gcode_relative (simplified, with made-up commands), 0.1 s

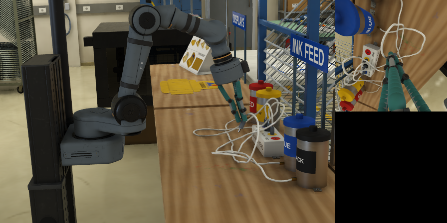R 562 -47 165, 29 -1 -96, -46 -88 -13, 11. Base. Camera 251 -1712 636, 4 97 -25, 100 -5 -3

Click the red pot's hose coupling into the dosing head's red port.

G91 G1 X12.6 Y11.6 Z-1.6 A0.6 B-4.0 C-0.1 S0.0
